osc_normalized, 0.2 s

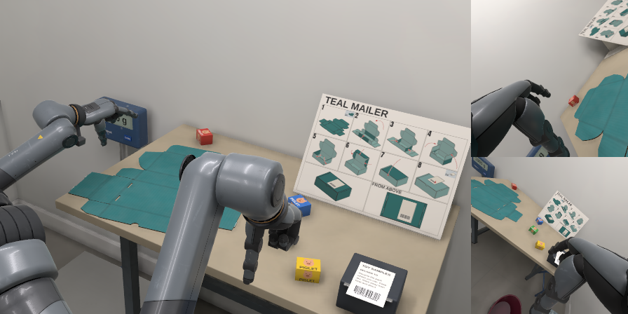R 334 -506 266, 0 0 -100, 100 0 0, 71, tips 17 -13 122, 29 105 124, 6 44 75, -13 40 67. L 736 166 157, 63 3 -77, -74 31 -60, 71, tips 17 13 122, 29 -105 124, 6 -44 75, -13 -40 67. Base. Camera -275 -765 801, 78 41 -48, 49 -87 5

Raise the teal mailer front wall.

[0.000, 0.000, 0.000, 0.000, 0.000, 0.000, -0.48, 0.000, 0.000, 0.000, 0.000, 0.000, 0.000, 0.000, 0.000, 0.000, 0.000, 0.000, 0.000, -0.071, 0.082, -0.152, -0.201, 0.149, 0.082, -0.48, 0.000, 0.000, 0.000, 0.000, 0.000, 0.000, 0.000, 0.000, 0.000, 0.000, 0.000, 0.000, 0.000, 0.000, 0.000]
